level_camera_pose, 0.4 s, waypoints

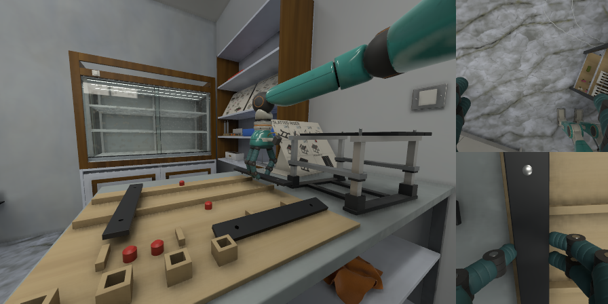R 115 128 538, 0 100 0, -89 0 -46, 31, tips 0 -24 145, 12 24 147, -12 24 147. L -614 -171 -143, -19 97 18, 70 0 71, 126, tips 0 75 145, 12 -74 147, -12 -74 147. Base. Head -46 6. Camera 183, 0 10 100, 100 0 0
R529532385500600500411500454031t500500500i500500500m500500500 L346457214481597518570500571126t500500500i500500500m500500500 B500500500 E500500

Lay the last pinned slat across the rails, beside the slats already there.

R542496374504600503410505456016t500513496i500489497m500490498 E500501
